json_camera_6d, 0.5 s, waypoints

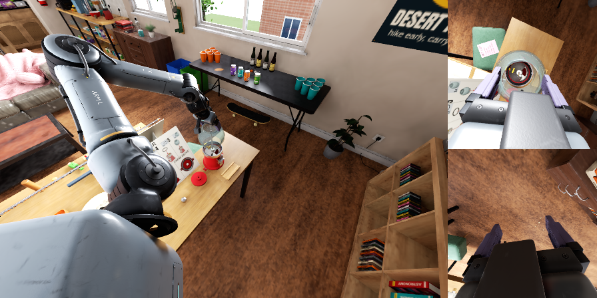R 476 648 421, 0 64 77, 18 76 -63, 94. L -68 -125 809, 20 27 94, 89 35 -29, 87. Base. Head 80 50. Camera 867, 0 -64 -77
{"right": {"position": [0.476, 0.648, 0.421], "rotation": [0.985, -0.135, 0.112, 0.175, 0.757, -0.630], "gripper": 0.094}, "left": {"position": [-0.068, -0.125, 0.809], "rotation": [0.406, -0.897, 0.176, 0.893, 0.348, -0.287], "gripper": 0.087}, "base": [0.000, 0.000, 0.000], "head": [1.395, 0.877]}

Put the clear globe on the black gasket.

{"right": {"position": [0.476, 0.648, 0.421], "rotation": [0.985, -0.135, 0.112, 0.175, 0.757, -0.630], "gripper": 0.094}, "left": {"position": [-0.068, -0.096, 0.845], "rotation": [0.405, -0.897, 0.176, 0.893, 0.347, -0.287], "gripper": 0.077}, "base": [0.000, 0.000, 0.000], "head": [1.394, 0.877]}
